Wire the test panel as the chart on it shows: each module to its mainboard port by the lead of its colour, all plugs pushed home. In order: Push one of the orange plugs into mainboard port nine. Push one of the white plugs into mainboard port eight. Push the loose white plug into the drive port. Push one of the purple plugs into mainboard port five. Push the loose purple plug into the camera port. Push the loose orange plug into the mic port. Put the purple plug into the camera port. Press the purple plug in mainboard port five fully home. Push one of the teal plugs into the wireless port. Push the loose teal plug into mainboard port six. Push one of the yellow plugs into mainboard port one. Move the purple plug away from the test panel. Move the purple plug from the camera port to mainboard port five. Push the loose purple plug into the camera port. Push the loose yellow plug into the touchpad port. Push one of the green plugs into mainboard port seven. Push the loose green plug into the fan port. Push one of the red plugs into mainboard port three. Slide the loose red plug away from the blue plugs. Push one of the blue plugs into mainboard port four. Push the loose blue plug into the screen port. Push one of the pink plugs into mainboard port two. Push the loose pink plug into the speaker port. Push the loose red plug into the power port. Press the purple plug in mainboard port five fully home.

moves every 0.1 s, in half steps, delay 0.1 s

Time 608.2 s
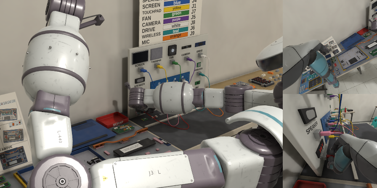C522 R505713715473580554587496549000t522545632i528571636m509556578e599656631 L440600524500600499563499423119t521514652i530370654m506370654e462615414

R494504509
hold
hold
R497502507t505519490
R499500503t504514494i502486492m500499503
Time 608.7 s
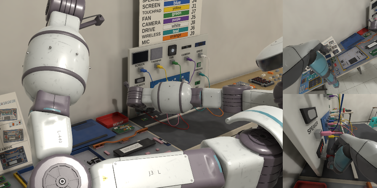C522 R505713715474580554587496548000t522545632i528571636m509556578e599656631 L440600524501600499563499422119t521514652i530370654m506370654e462615414

R501500502t503503498i500497497m500499507
R502500499t503496500i500504499m500498510
R508498493t503495501i500505500m500501509
R514492484t502498501i500503500m500500507
R521482473t500497500i499504500m500500505
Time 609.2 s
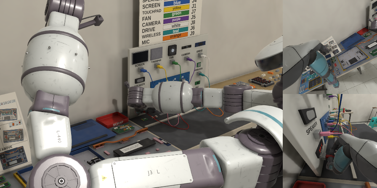C522 R506712714474580554588496548004t524541633i527575635m509555590e602656632 L439600525501600499563499422119t521514652i530370654m506370654e462615414

R525474464t500498500i499502500
R522476456501494502500e552496524
R516480448502490503500e554496523
R517480439502488503500e556500520
R521474431502486503500e561500519
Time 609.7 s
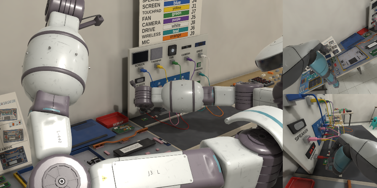C522 R511706702469579554585497553006t524540633i526577635m509555593e613656637 L439600525501600499563499422119t521514652i530370654m506370654e462615414

R531468427502486503500e568498520
R541466426501486506500e571496520
R555464432501488506500e580492520
R566464443502488503500e588490517
R577466458502486503500e598488515
